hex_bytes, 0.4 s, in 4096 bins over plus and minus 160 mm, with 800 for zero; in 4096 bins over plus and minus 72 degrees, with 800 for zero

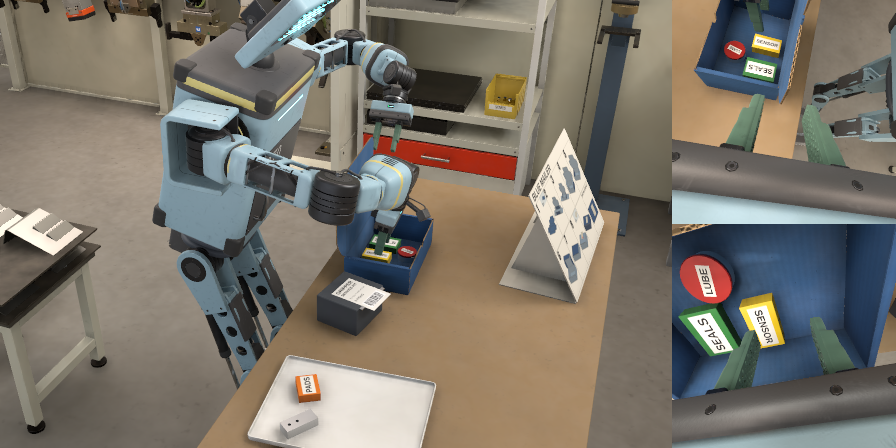R 122 1071 1693, -17 98 6, -32 0 -95, 52. L 135 922 1956, -22 71 -67, -95 1 32, 40. Base. Camera 1148, 0 51 86, 100 0 0

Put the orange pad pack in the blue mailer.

8F5D416357E780175837A800800800800800800A28800800800
